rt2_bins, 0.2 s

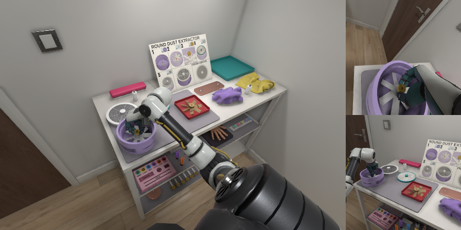R 497 -315 865, 1 0 -100, 86 50 0, 17, tips 14 31 124, 24 62 125, 6 63 125, -10 43 56, -22 42 51. Base. Head -47 42. Camera 74 -65 1426, 47 -54 -69, -73 -68 4

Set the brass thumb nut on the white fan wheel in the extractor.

0 128 128 128 128 128 114 250 128 128 128 128 128 128 128 128 128 128 128 128 128 128 128 128 128 128 128 128
